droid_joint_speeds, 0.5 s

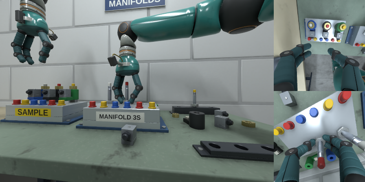R joints 129 29 -76 77 103 -93 8, 501 77 75, -1 1 -100, 38 93 1, 19, tips 0 -18 145, 12 16 146, -12 19 146. L joints 135 97 -78 93 -69 112 -60, 462 397 217, 1 -1 -100, 0 -100 1, 44, tips 0 32 146, 12 -30 147, -12 -30 147. Torso joints 370. Base. Head 6 0. Camera 182 9 104, 99 10 0, 10 -99 0

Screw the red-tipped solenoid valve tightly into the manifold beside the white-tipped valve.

[0.07, 0.01, -0.12, 0.01, 0.09, 0.08, 2.13, 0.97, 0.000, 0.000, 0.000, 0.000, 0.000, 0.000, 0.000, 0.000, 0.000, -0.01, 0.00, 0.00, 0.01, 0.00, -0.01, 0.00, 0.64, 0.000, 0.000, 0.000, 0.000, 0.000, 0.000, 0.000, 0.000, 0.000, 0.003, 0.000, 0.000, 0.000, 0.00, 0.00]
